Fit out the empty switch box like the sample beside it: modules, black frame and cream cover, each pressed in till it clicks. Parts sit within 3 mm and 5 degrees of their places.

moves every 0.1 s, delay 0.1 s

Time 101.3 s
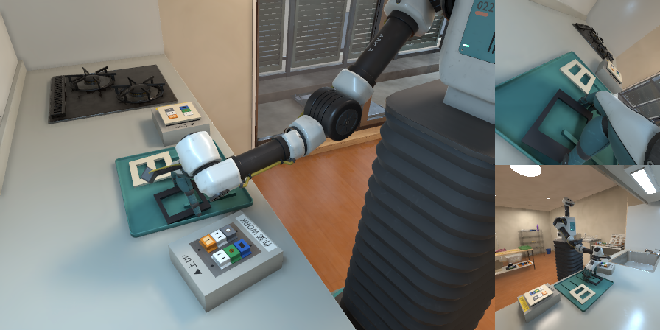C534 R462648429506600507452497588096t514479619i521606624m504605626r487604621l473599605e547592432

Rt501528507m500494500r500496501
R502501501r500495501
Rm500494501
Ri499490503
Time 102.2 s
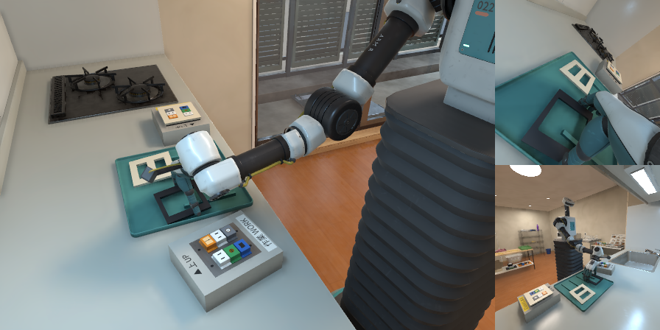C534 R462647429505600507452496588096t515481620i520605625m504604626r487603621l473597606e547592432

R503481501t500517505i500496501m500498500r500498500
R502474500t500512502i500495501m500496499r500499500l499500500
R501464499t500493498i501505498m500502499r500502500l499504498
R502460499t500491498r500502500
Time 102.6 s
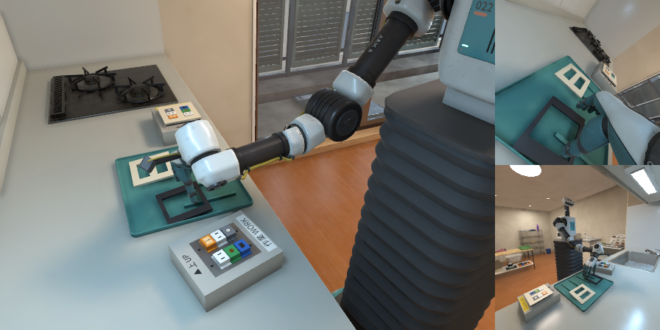C534 R462640430505600508452496588078t515503626i520594628m504598626r487600622l473596607e548593433

R502468499
R501483500
R501495500
hold
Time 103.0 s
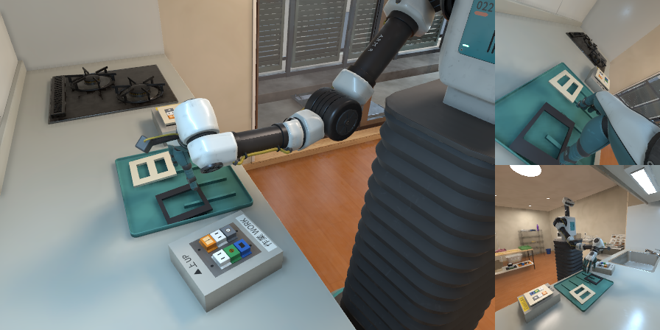C534 R462630429505600508452495588092t515492624i521597627m504601625r487601622l472599605e547593432

R501498500
Ri499505498m500498500
Rt500499500i498506498m500482497r500490501l500499500
Rt500497499i496507497m501455481r500462492l502475504
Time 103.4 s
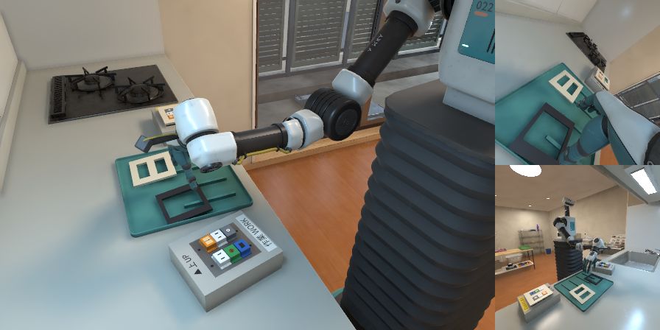C534 R462630429505600508452495588091t515492624i520598627m504600625r487601622l472599605e547592432

Rt501496499i496507497m502448458r502441464l506448490
Ri497506498m502465456r503453448l507445462
Rm501487470r502479459l504468454
Rl501493469
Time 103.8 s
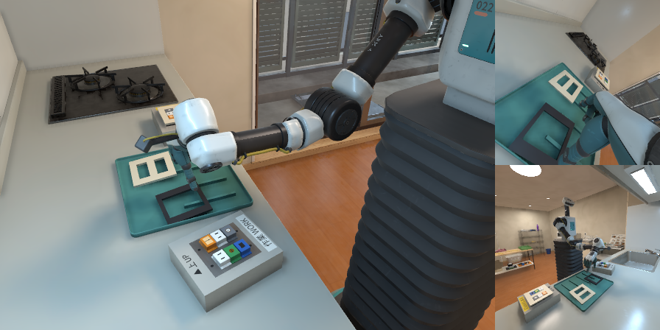C534 R462630429505600508452495588070t515488623i516603625m506545581r490540579l479539583e547592432

Rl499502489
Rt499502501i499498501m500500499r500501495l500501494
R499502502t499511501i499489501
R496506505500501500500t500511501i500489501
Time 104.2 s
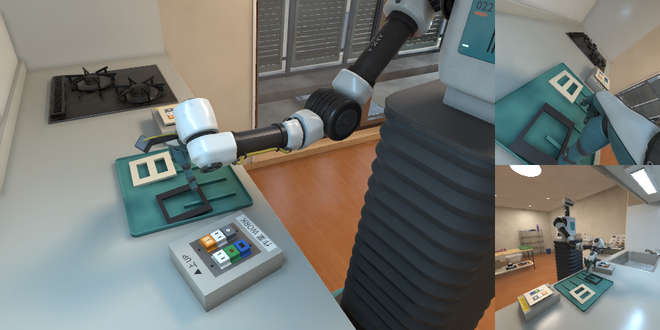C534 R462630430505600508452495588069t515489623i515603624m506543575r490540568l478539561e547592432

R490512509500502500500t500513501i500487496
R486518512500503501500i500487489
R487518512i501486483
R491514509t500501497i501489487
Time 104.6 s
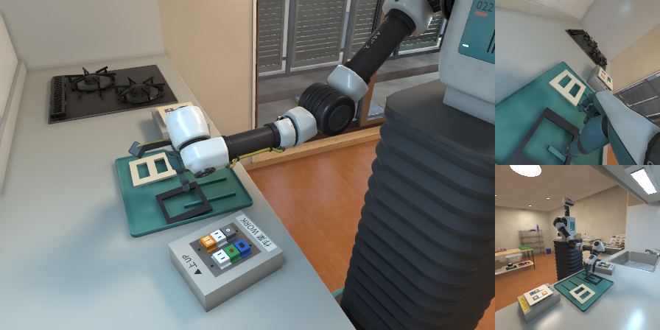C534 R458636434505600508455495589044t515504626i515583618m506543575r490540566l479539559e543590434

R495508504t500505493i501490493
R499504501t500510485i500497498
Rt501510484i501495500
R502499500t501509488
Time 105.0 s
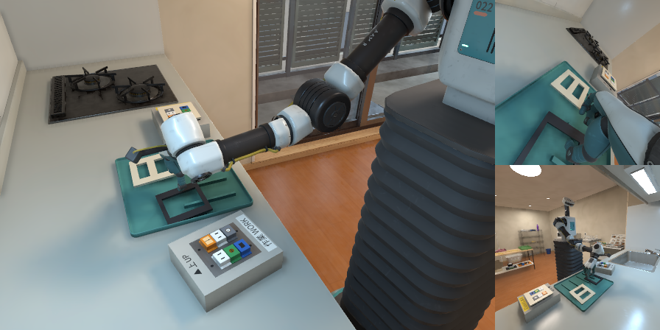C534 R455640435505600508455495589031t516513615i517573607m506543575r490540566l479539559e541589434

Rt501509495
Rt499501500i500497499m500500499
Rt500498500i499500500
R501500500500501500500t501503499
